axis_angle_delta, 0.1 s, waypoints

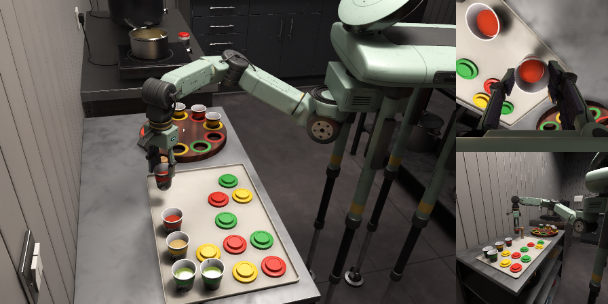R 747 181 943, 0 0 -100, 82 -57 0, 51. Base. Camera 626 1120 1657, -6 -82 -57, -100 4 5

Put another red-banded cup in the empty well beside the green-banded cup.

position: 0.4 -1.8 4.6; rotation: 0.52 0.81 0.27 0.1; gripper: 4.7
base: 0.0 0.0 0.0
